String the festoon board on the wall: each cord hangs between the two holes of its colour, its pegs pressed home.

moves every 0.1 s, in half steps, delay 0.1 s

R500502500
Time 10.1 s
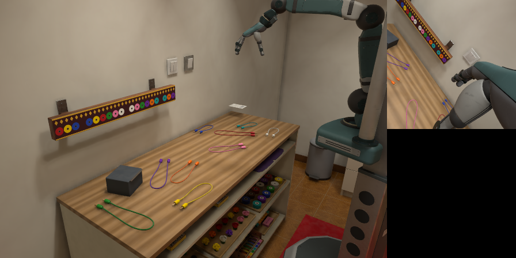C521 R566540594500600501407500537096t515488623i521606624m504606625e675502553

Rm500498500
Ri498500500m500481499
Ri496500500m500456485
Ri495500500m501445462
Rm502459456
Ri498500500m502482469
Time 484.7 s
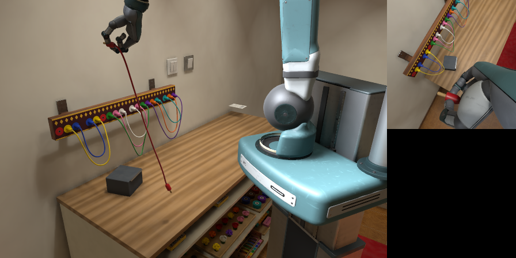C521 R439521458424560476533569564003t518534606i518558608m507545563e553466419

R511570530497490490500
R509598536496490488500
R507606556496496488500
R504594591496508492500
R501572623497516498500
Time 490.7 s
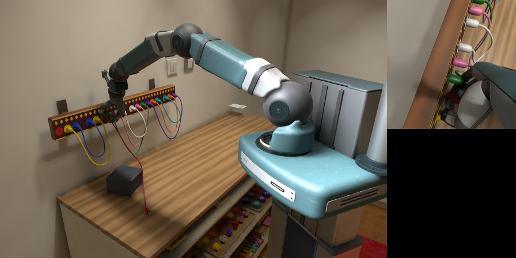C521 R406600530427567487552567553002t517534606i518558608m507545563e495517466

R503502500500500500500t500494500i499508499m500500508
R510500493t500491501i499510500m500499509
R520502485t500489502i499510500m500500503
R525498479t500494500i499508500m500499503
R523498477t500499499i500503500
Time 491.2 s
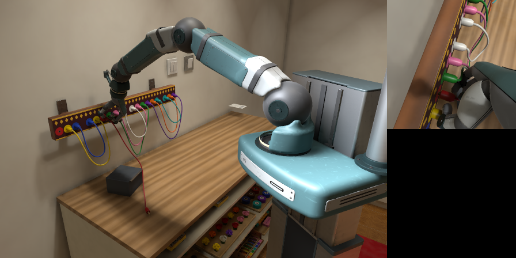C521 R409600527427567487552567553018t517524607i517570607m507544572e498511465

R509492480500498500500t500501499i500499500
R497486483500496500500
R492486487
R491492491
R487496501i500499500
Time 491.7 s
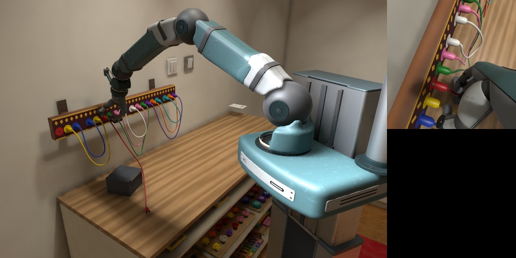C521 R409597522427567486550567554016t517525606i517570608m507543574e499507462

R482500512
R478502517i500498500
R476500520
R473502520
R476502520502498501500i500498501
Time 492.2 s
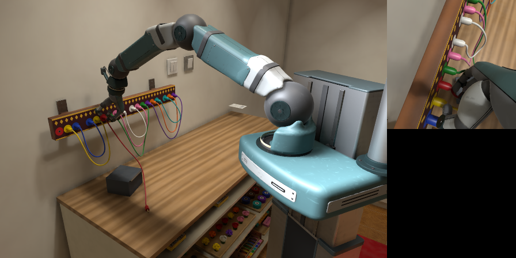C521 R406596524427567486551567554016t517525606i517569607m507543574e497511463

R479500519
hold
Ri501495501
hold
Ri501493500
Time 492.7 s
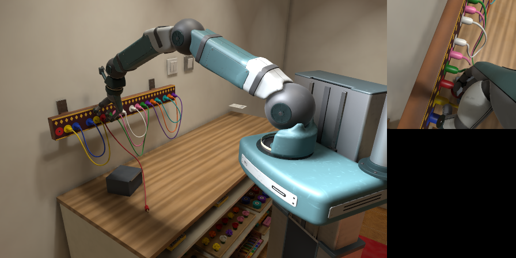C521 R405596523427568487552566554018t517525606i516572608m507543574e496515465

Ri501492500
Ri501492500
hold
R482502522i501493500
Ri501493500
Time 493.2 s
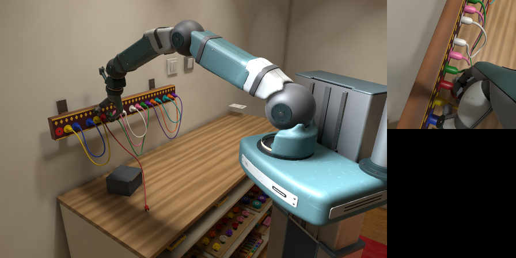C521 R406596524428568487553566553016t517525606i517570608m507543574e496516465

Ri501493500
hold
R490498515i501493500
R506496502500494503500
R530490496
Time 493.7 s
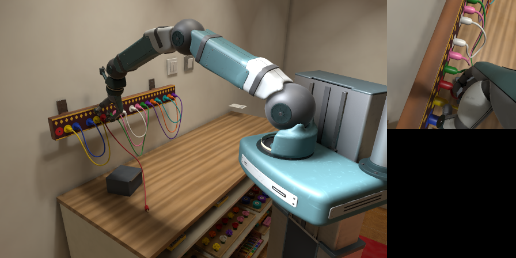C521 R406596524427568487552566554016t517525606i517569608m507543574e496515465

R550478506500498503500
R567468506503496502500i501494498
R582464482512480501500i500501499
R581470452521462498500i500505500
R566490442528450495500i499505500
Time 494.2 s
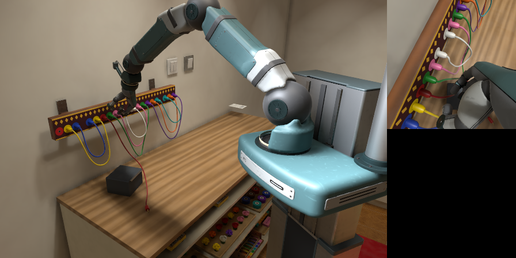C521 R424589520429568483543561566014t517525606i518565607m507543574e509493458

R552512448529444494500
R540526455530442492500
R535530458531442490500i500501500
R535534461531444490500
R532536462531446490500
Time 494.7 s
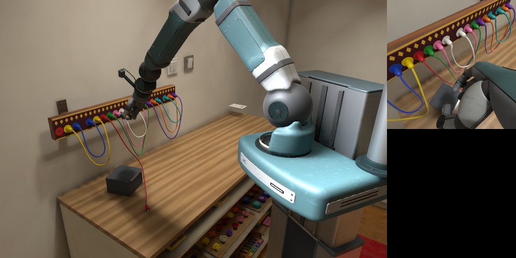C521 R434593506445579472508538592015t517525606i517568608m507543574e515486453

R528540461534446490500
R523542460535444488500
R522546459536446487500
R520554465538446485500
R517560473538448485500
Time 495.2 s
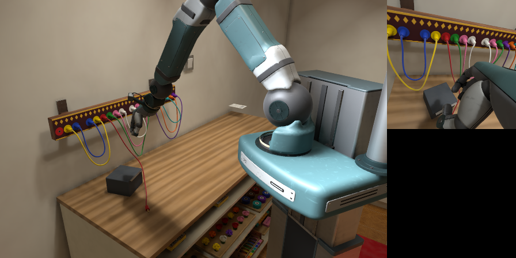C521 R442605496467592479462508592016t517525606i517569608m507543574e515485451

R515566476538450485500
R513568478539450486500
R512572479540450485500
R511576478542450483500
R511578478542452483500
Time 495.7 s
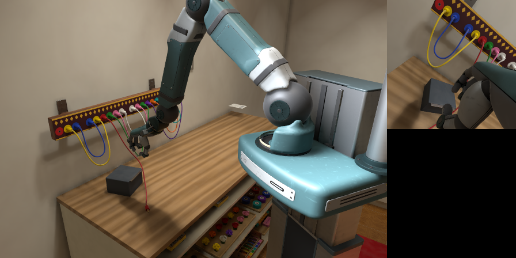C521 R447623491486599504424487563016t517525606i517569608m507543574e507492454

R511578481543452484500
R510576483543454484500
R511576481544454482500
R512578479546454484500
R512580479546456484500
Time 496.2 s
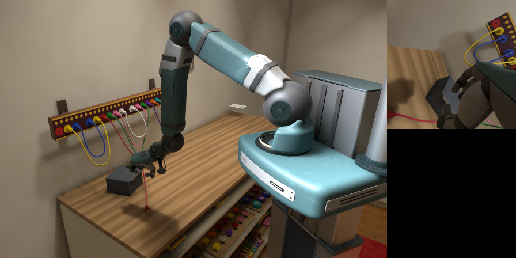C521 R450644487492590543402485513016t517525606i517569608m507543574e492513459

R513584482546458484500
R513594482542462486500
R510594485535470488500
R507578490522482493500
R503554495510492497500
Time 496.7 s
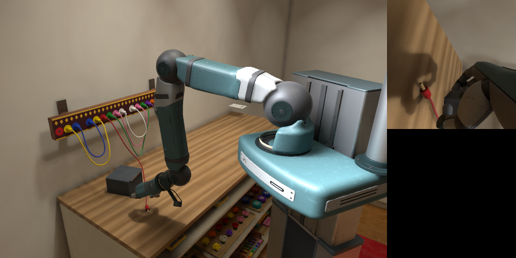C521 R453666484484572567402498480016t517525606i517569608m507543574e484539460

R501526498
hold
R500502500
R500502500500500500500
R501506498t500501500i500499500
R502518494t500509497i501491497m500500499
